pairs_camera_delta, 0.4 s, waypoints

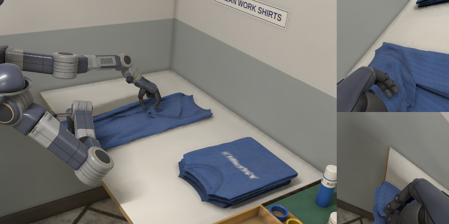R -392 72 1652, -15 74 65, -34 -66 67, 0, tips 14 40 125, 24 49 125, 6 50 125, -10 43 56, -22 42 51. L -86 -28 1817, -2 88 47, -99 4 -11, 31, tips 15 -24 124, 24 -70 126, 6 -70 125, -10 -40 66, -22 -39 60. Base. Camera 1692, 7 -88 -47

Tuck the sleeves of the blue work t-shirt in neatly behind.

R: position x=+0 y=+0 z=+0 grip=+1 thumb thumb_x=+7 thumb_y=+40 thumb_z=-22 index index_x=-6 index_y=-20 index_z=-10 middle middle_x=-1 middle_y=-18 middle_z=-11 ring ring_x=-1 ring_y=+0 ring_z=+1 little little_x=+1 little_y=-1 little_z=+0 | L: position x=+3 y=+26 z=+14 rotation rx=+1.1 ry=-10.0 rz=-3.7 thumb thumb_x=+0 thumb_y=+0 thumb_z=+0 index index_x=+0 index_y=+0 index_z=+0 middle middle_x=+0 middle_y=+0 middle_z=+0 ring ring_x=+0 ring_y=+0 ring_z=+0 little little_x=+0 little_y=+0 little_z=-1
